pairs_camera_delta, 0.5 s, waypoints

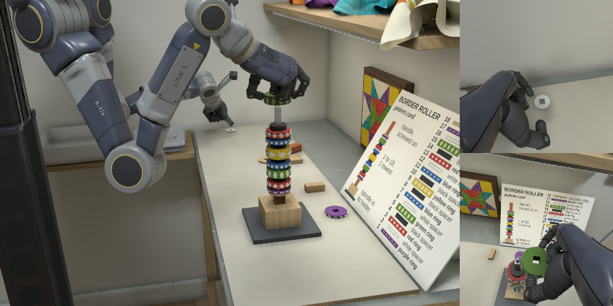R 95 -109 930, 9 66 75, 99 -1 -11, 33, tips 15 14 111, 15 79 111, 6 45 63, -10 43 56, -22 42 51. L -4 -108 1683, 49 75 45, 34 32 -89, 29, tips 16 -17 107, 16 -77 108, 7 -43 74, -10 -40 66, -22 -39 60. Base. Camera 544, -5 -93 -35

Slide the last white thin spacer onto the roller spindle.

R: position x=+0 y=+0 z=-1 grip=-15 thumb thumb_x=+1 thumb_y=+6 thumb_z=-1 index index_x=+0 index_y=-6 index_z=-1 middle middle_x=+0 middle_y=+0 middle_z=+0 ring ring_x=+0 ring_y=+0 ring_z=+0 little little_x=+0 little_y=+0 little_z=+0 | L: position x=-3 y=-1 z=+17 rotation rx=-0.2 ry=-2.4 rz=-0.8 grip=+1 thumb thumb_x=+0 thumb_y=+0 thumb_z=+0 index index_x=+0 index_y=+0 index_z=+0 middle middle_x=+0 middle_y=+0 middle_z=+0 ring ring_x=+0 ring_y=+0 ring_z=+0 little little_x=+1 little_y=+0 little_z=+0 | base forward=+0 left=+0 turn_left=+0.0
